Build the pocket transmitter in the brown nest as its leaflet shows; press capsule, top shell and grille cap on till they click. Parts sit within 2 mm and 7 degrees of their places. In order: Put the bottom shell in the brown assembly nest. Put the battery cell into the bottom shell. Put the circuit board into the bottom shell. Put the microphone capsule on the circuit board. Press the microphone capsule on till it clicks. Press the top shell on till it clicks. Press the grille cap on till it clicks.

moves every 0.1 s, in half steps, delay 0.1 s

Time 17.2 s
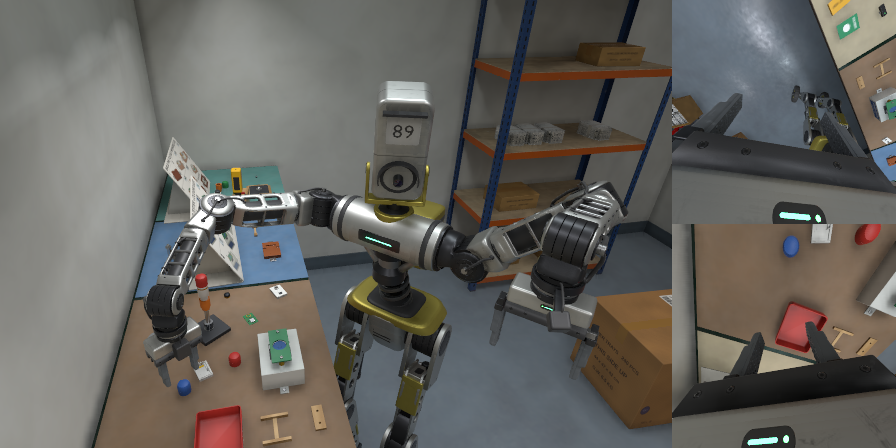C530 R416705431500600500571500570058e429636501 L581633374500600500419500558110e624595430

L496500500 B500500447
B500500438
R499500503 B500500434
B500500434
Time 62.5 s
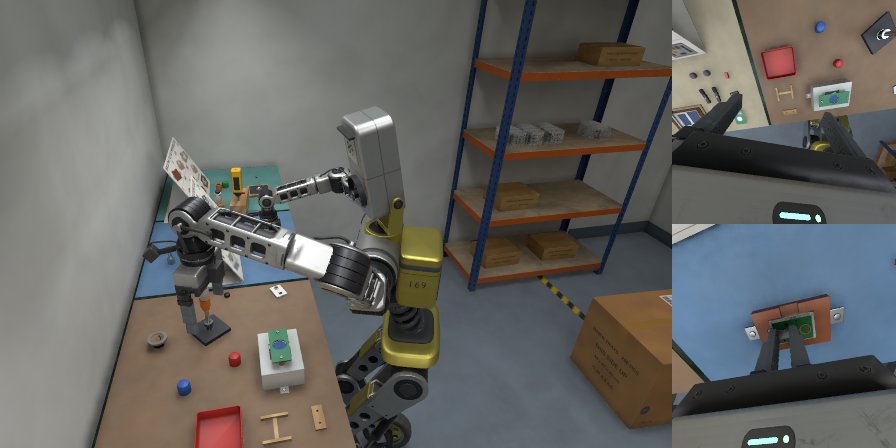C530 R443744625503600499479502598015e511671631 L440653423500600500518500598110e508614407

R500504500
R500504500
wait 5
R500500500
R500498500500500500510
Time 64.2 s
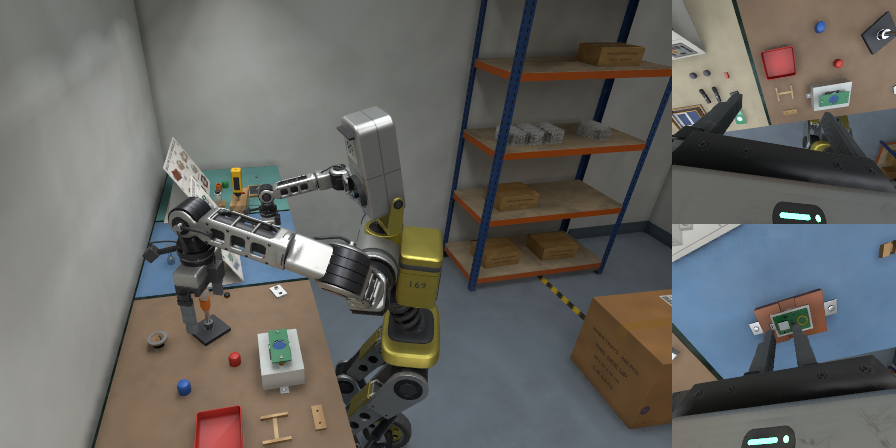C530 R443735625502600499491501600025e513666632 L440653423500600500518500598110e508614407

R504454503500534500500
R504464503500528500500
R501474502500520500500
R501482502500512500500
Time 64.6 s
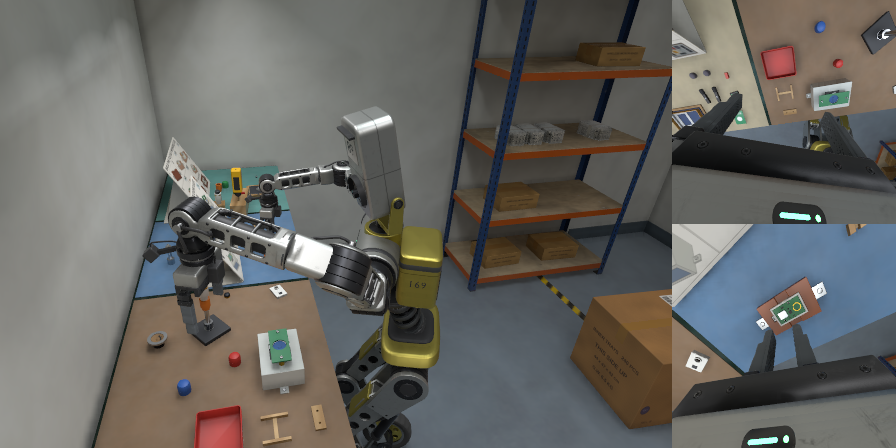C530 R444726625501600499514501599025e514664633 L440653423500600500518500598110e508614407

R500492500
hold
hold
B500500498
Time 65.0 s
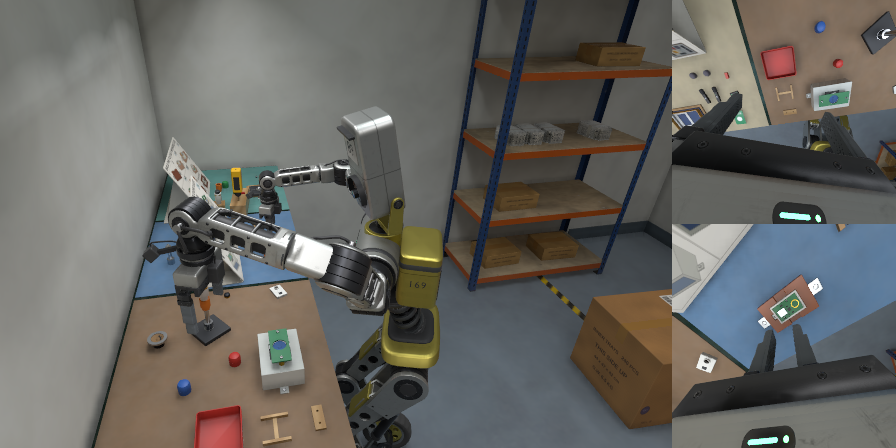C530 R444724625501600499518501598025e515663633 L440653423500600500518500598110e508614407

B500500493
B500500484
B500500475
R501500502 B500500467
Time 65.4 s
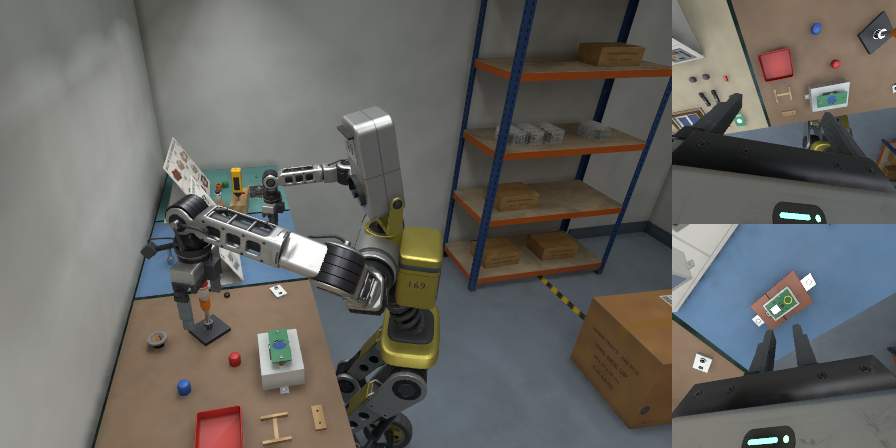C530 R449724630501600499522501598025e520663634 L436653428500600500523500597110e504614409

L499500503 B500500459
R501500502500502500500 B500500452
B500500446
R503500501 B500500440
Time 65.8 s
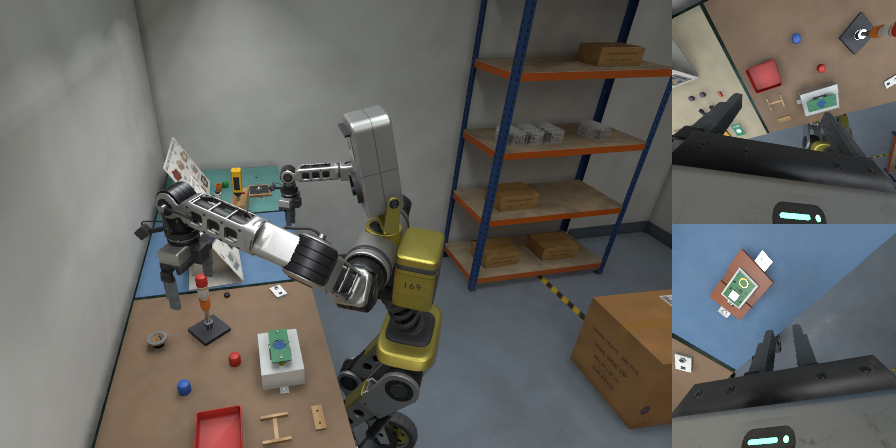C530 R468724643501600499537501593025e539663637 L426653445500600500536500593110e490614417

B500500434
B500500429
B500500425
L498500501 B500500423
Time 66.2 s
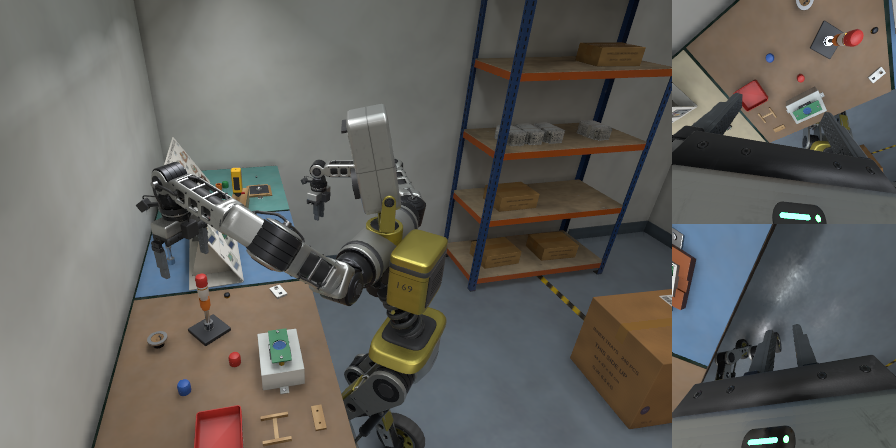C530 R499724657501600499556501583025e567663636 L415653473500600500555500583110e471614431

B500500421
L501500502 B500500419
B500500419
B500500420
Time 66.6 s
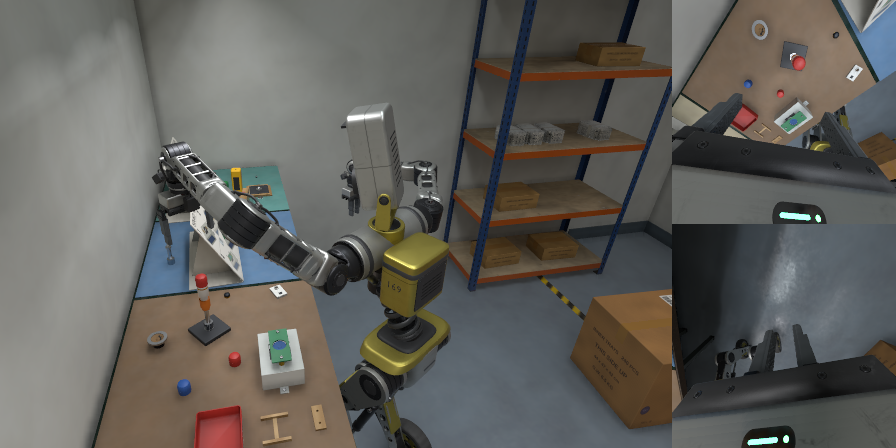C530 R537724665500600499574501567025e598663628 L410653507500600500574500567110e455614453

B500500421
B500500423
B500500427
B500500431
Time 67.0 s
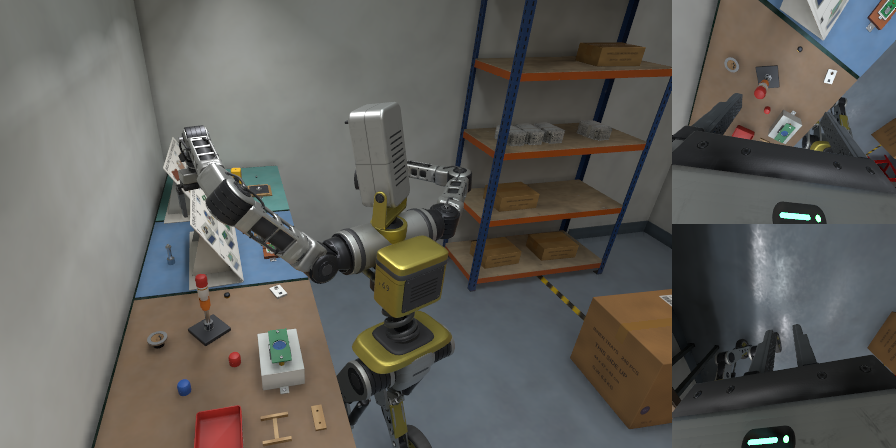C530 R574724663500600499588501547025e624663613 L414653540500600500588500548110e444614477

R500500500 L499500498 B500500436
B500500441
B500500448
B500500455
